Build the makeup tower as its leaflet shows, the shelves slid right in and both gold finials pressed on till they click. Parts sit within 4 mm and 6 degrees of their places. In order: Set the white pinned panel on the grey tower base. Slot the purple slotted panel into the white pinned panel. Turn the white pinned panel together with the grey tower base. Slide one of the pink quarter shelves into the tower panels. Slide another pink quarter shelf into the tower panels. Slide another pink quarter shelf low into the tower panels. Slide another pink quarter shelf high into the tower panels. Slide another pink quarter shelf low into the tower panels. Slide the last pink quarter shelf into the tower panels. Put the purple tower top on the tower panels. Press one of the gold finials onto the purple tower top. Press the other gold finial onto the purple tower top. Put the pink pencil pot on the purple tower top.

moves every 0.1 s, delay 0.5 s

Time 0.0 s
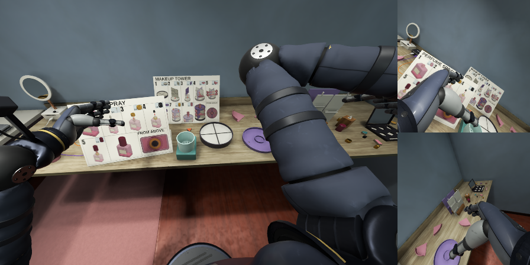C543 R613546334480561577597504522096t515488623i521606624m504606625r487607622l472604602e534526332 L433558333568530566568508427096t515512623i521394624m504394625r487393622l472396602e392612242 E478543

hold
R500498500 L500498500
R500494500e500494500 L500494500e500494500
R500488500e500488500 L500489500e500488499
R500483499e500483500 L500483499e500483499
R500479499e500480500 L500479499e500480501
R500475500e500477499 L500474500e499477504
R500475500e500478499 L500475500e499477504
R500479500e500480500 L500479500e500479501
R500480500e500480500 L500480500e500480500
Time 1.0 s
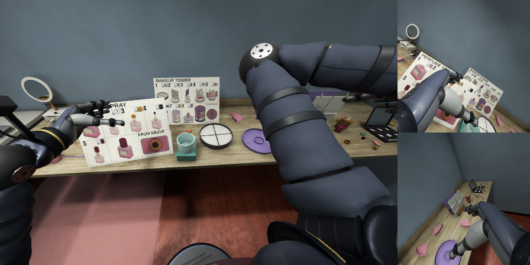C543 R613546334480561576597504522096t515488623i521606624m504606625r487607622l472604602e534525332 L433558333568530566568508427096t515512623i521394624m504394625r487393622l472396602e392611242 E478543

R500481500e500480500 L500481500e500481499
R500481500e500480500 L500481500e500481499
R500480500e500480500 L500480500e500480500
R500480500e500480500 L500480500e500480500
R500480500e500480500 L500480500e500480500
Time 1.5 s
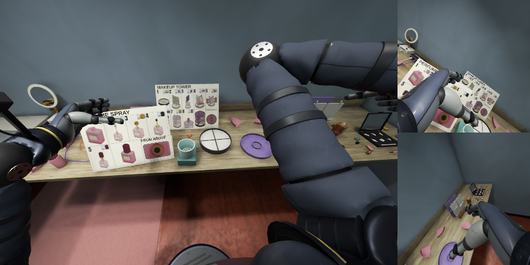C543 R613544334480561576597504522096t515488623i521606624m504606625r487607622l472604602e533525331 L433556333568530566568508427096t515512623i521394624m504394625r487393622l472396602e391610244 E478543

R500480499e500480500 L500480500e500480500
R500481499e500481500 L500481500e500481499
R500482500e500481500 L500481499e500481499
R500481500e500481500 L500480499e500481500
R500481500e500481500 L500481500e501481500
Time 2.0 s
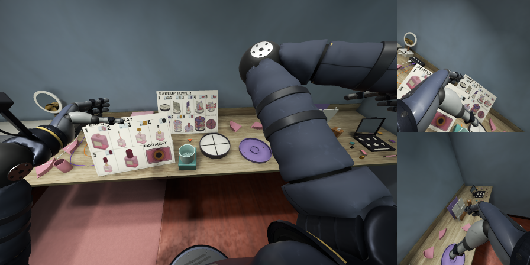C543 R613544334480561576597504522096t515488623i521606624m504606625r487607622l472604602e533525331 L433557333568530566568508427096t515512623i521394624m504394625r487393622l472396602e391610244 E478543

R500480500e500480500 L500481500e501481499
R500480500e500479500 L500480500e500480499
R500481500e500480500 L500481500e500480499
R500485499e501483501 L500485500e501483496
R500491499e501488501 L500491500e501489496
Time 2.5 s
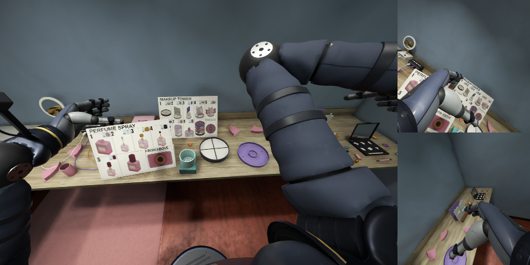C543 R613544334480561577597504522096t515488623i521606624m504606625r487607622l472604602e533525331 L433557333568530566568508427096t515512623i521394624m504394625r487393622l472396602e391610244 E478543

hold
hold
R500499501
hold
hold
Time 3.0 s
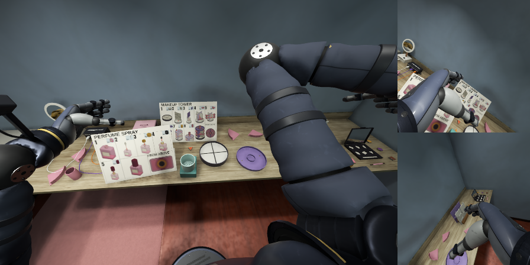C543 R613546334480561576597505522096t515488623i521606624m504606625r487607622l472604602e534526332 L433558333568530566568508427096t515512623i521394624m504394625r487393622l472396602e392612242 E478543

hold
Lr500502501
Li501500500m501500500r500525500l501510505
Li502500500m502500500r501555484l504540505
Lr502560458l507562484
Li502500500r502539446l506552457
Ll503525456
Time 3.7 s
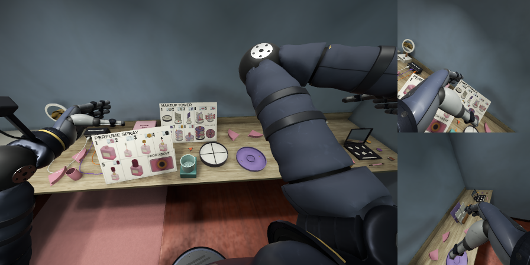C543 R613546334480561577597504522096t515488623i521606624m504606625r487607622l472604602e534525332 L433558333568530566568508427096t515512623i521394624m504394625r487393622l472396602e392611242 E478543

Lr501501484l500503472
Lr501500496l500500493
Ll501500498
Rr500498500 Lr500500499l501500498
Ri501500500m501500500r500475500l501490505 Ll501500498
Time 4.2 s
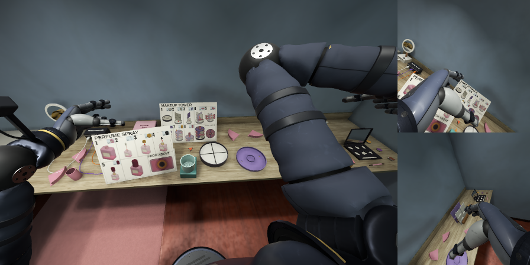C543 R613546334480561577597504522096t515488623i521606624m504606625r487607622l472604602e534525332 L433558333568530566568508427096t515512623i523395624m506394625r489460575l479462577e392611242 E478543

Ri502500500m502500500r501445484l504460505
Rr502440459l507438484 Ll500500499
Rr502461446l506448457
Ri501500500r502487462l503475456
Rl500497472
Rr500500495l500500493
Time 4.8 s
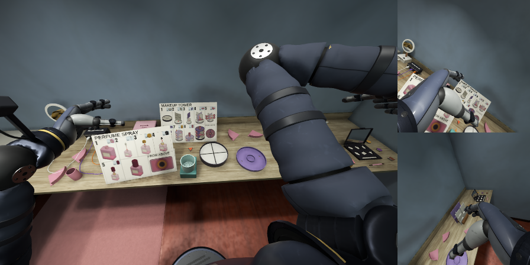C543 R613546334480561577597504522096t515488623i522605624m504606625r487591622l472599605e534525332 L433558333568530566568508427096t515512623i524395624m506394625r490460566l479462560e392611242 E478543

Rr500500498l501500498 E497500
Rl501500498 E482500
Rl501500498 E462499
E449499
Rl500500499 E456499
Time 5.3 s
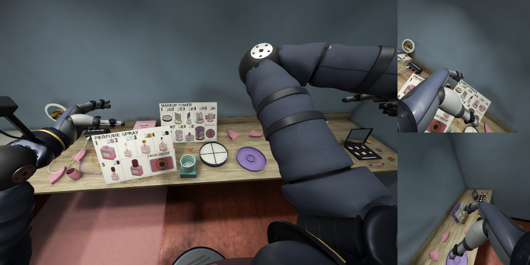C543 R613546334480561577597504522096t515488623i524605624m506606625r490540567l478539562e534525332 L433558333568530566568508427096t515512623i524395624m506394625r490460566l479461560e392611242 E478543

hold
hold
hold
hold
hold
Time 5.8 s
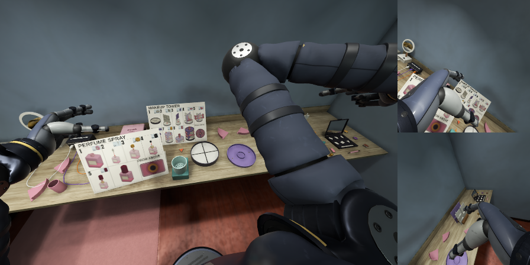C543 R596546351468561573593504537096t515488623i524605624m506606625r490540566l479538560e518526336 L418558322557530576578508438096t515512623i524395624m506394625r490460566l479461560e391612226 E469543

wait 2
E508500
E530500
E561500
E594500
E621500
E639500
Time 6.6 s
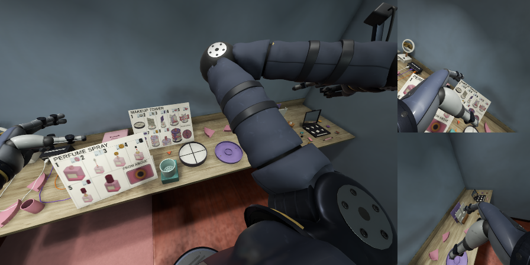C543 R589546356464561571591504542096t515488623i524605624m506606625r490540566l479539560e511526337 L413558317553530579582508443096t515512623i524395624m506394625r490460566l479461560e391612220 E466543

E647500
E642500
E626500
E600500
E565500
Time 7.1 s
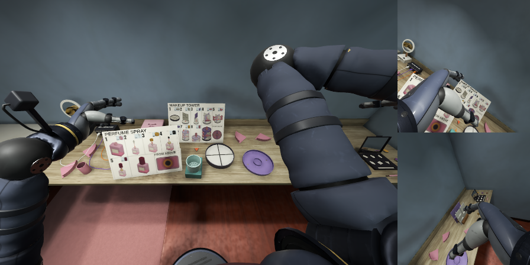C543 R633546308496561579600504501096t515488623i524605624m506606625r490540566l479539560e554526322 L456558345581530551551508414096t515512623i524395624m506394625r490460566l479461560e397612264 E490543

hold
hold
hold
hold
hold
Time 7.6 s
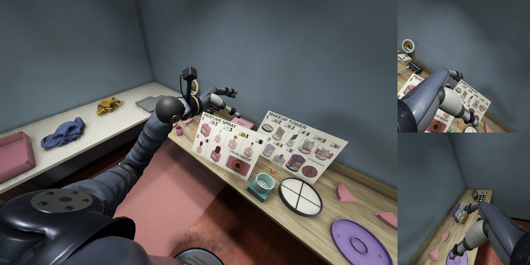C543 R651546204548561563578504437096t515488623i524605624m506606625r490540566l479539560e600526265 L539558345595530487484508402096t515512623i524395624m506394625r490460566l479461560e442612322 E530543

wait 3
R501498498499501499500
R502496494497502498500e505507499
R503493490496504497500e508512499
R504491488494505495500e510518498
R504487486492506494500e512522497
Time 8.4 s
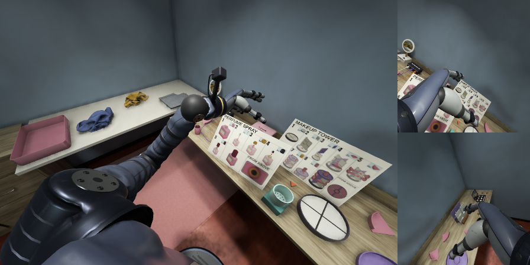C543 R649546193552561559573504431096t515488623i524605624m506606625r490540566l479539560e602526257 L548558342593530480477508403096t515512623i524395624m506394625r490460566l479461560e449612326 E534543

R504483485490507492500e513526496
R505479485488507491500e515531493
R505474487486507489500e516536490
R505469491483506488500e515537488
R504466497481504487500e515539484
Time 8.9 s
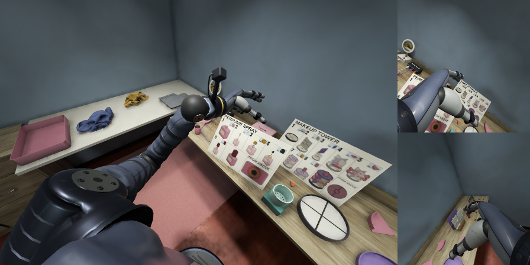C543 R651542187561562549567492426096t515488623i524605624m506606625r490540566l479539560e607533256 L548558342593530480477508403096t515512623i524395624m506394625r490460566l479461560e449612326 E534543

R504463506479502486500e515545479
R504462516476500486500e513546475
R505463528474497487500e511545473
R505467542473493488500e509544469
R506475555471490489500e506544464
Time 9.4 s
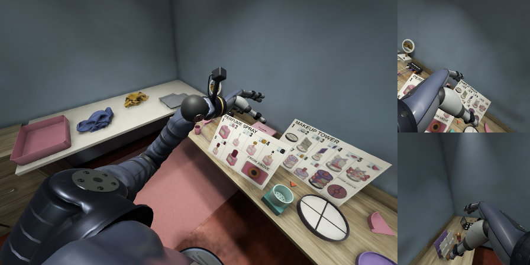C543 R654527180578559523553458427096t515488623i524605624m506606625r490540566l479539560e615552250 L548559342593530480477508403096t515512623i524395624m506394625r490460566l479461560e449612325 E534543

R506487565470487491500e503542461
R506502574470484495500e501538458
R505518580469481498500e499534455
R503535582469480502500e497529454
R497552587470478505500e494527459
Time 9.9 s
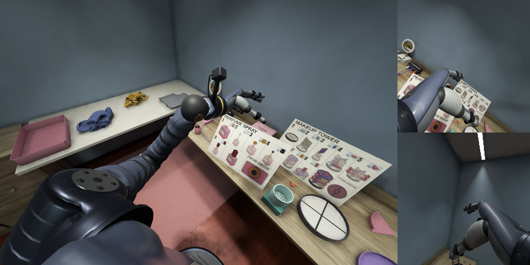C543 R658507201590544503542415469096t515488623i524605624m506606625r490540566l479539560e621577234 L548558342593530480477508403096t515512623i524395624m506394625r490460566l479461560e449612325 E534543

R485569597474474506500e487529471
R472577600478470506500e485528477
R464572590482465505500e489518473
R461567575485464507500e496506469
R458567558488466512500e499500469
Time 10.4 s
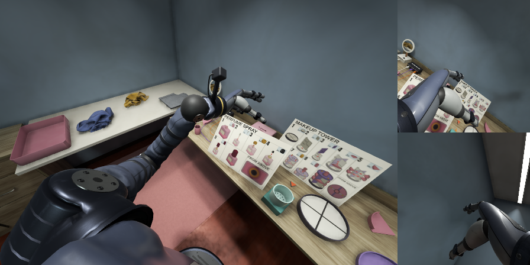C543 R659521242588547508543414529096t515488623i524605624m506606625r490540566l479539560e620594211 L548558342593530480477508403096t515512623i524395624m506394625r490460566l479461560e449612326 E534543

R455568543491469516500e498498470
R453566531492473518500e498497472
R455561521493477520500e499496476
R458554512494481520500e499495479
R463546505495485519500e499495481
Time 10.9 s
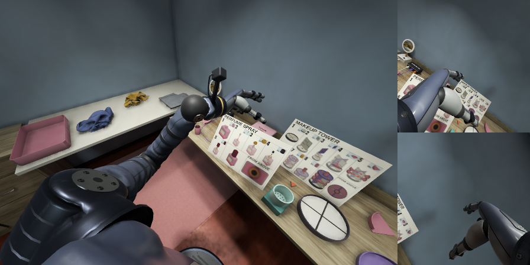C543 R639561287567565537520437575096t515488623i524605624m506606625r490540566l479539560e616601196 L548558342593530480477508403096t515512623i524395624m506394625r490460566l479461560e449612325 E534543

R469537500496489517500e499495485
R475528498496492514500e500495488
R481521498497495511500e500496492
R488513498498497508500
R494506499499498504500
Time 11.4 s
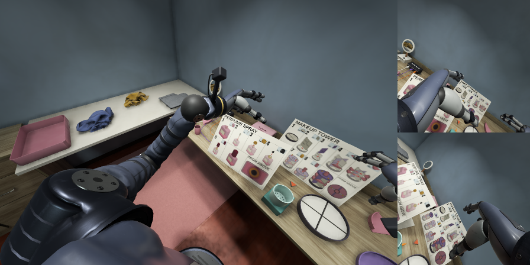C543 R614594298523586545507452588096t515488623i524605624m506606625r490540566l479539560e615600184 L548558342593530480477508403096t515512623i524395624m506394625r490460566l479461560e449612325 E534543

hold
hold
R500500500
hold
E496500
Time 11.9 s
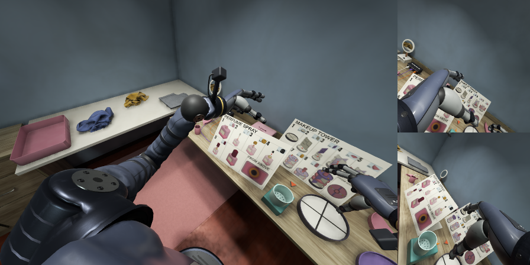C543 R605604297503591542507458590096t515488623i524605624m506606625r490540566l479539560e615598180 L548558342593530480477508403096t515512623i524395624m506394625r490460566l479461560e449612326 E534543

E481500
E454500
E423500
E393500
E369500
E351500
E342500
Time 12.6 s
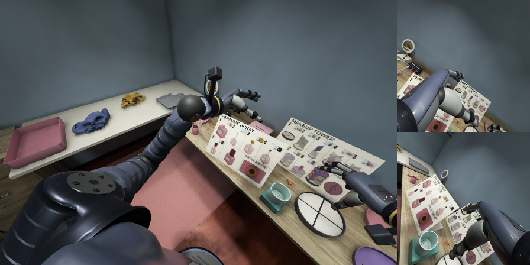C543 R599604304500591542500458591096t515488623i524605624m506606625r490540566l479539560e618598189 L540558345595530487484508402096t515512623i524395624m506394625r490460566l479461560e442612322 E530543

E341500
E350500
E366500
E390500
E420500
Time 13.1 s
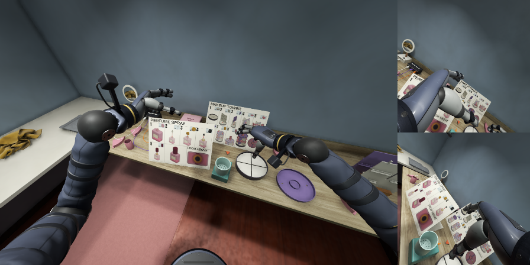C543 R528604352473591532441458569096t515488623i524605624m506606625r490540566l479539560e616598276 L456558344581530551551508414096t515512623i524395624m506394625r490460566l479461560e396612264 E490543

E453500
hold
hold
hold
hold
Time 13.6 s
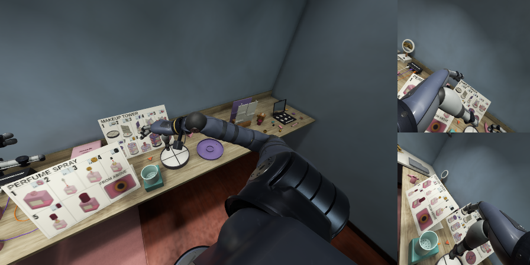C543 R442604342459591507411458515096t515488623i524605624m506606625r490540566l479539560e559598341 L392558290529530591594508468096t515512623i524395624m506394625r490460566l479461560e399612190 E450543

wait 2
L497505494496501502500
L493510488492501505500
L489515482488501508500
L487518479486502509500
L485520477484502510500
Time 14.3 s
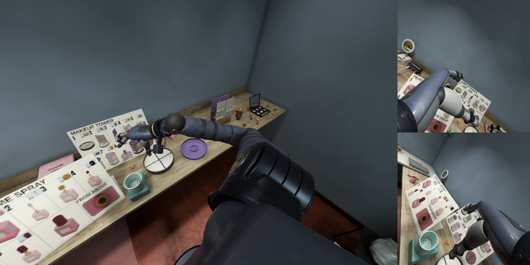C543 R434604338458591504410458508096t515488623i524605624m506606625r490540566l479539560e551598345 L388558282522530593596508475096t515512623i524395624m506394625r490460566l479461560e402612183 E446543

L485522476484502512500
L485522476484502512500
L485522476484502512500
L484522475485502513500
L482522475485502514500
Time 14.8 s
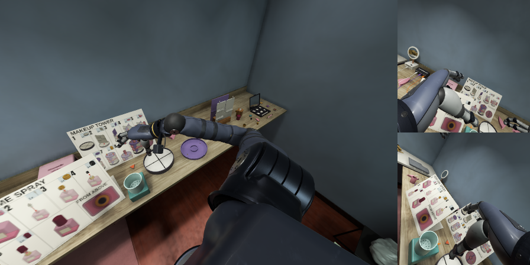C543 R434604338458591504410458508096t515488623i524605624m506606625r490540566l479539560e551598345 L383566273519550585594514470096t515512623i524395624m506394625r490460566l479461560e399605169 E446543

L481523474485502514500
L481524474485501513500
L481523473486501514500
L480523473487502515500
L480523473487502514500
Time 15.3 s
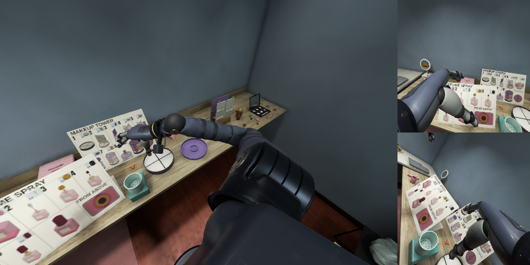C543 R434604338458591504410458508096t515488623i524605624m506606625r490540566l479539560e551598345 L374580259506576565588526461096t515512623i524395624m506394625r490460566l479461560e401597151 E446543

L480523474487501514500
L482520477489501513500
L486516482492501510500
L491511488494501507500
L495507492496500505500
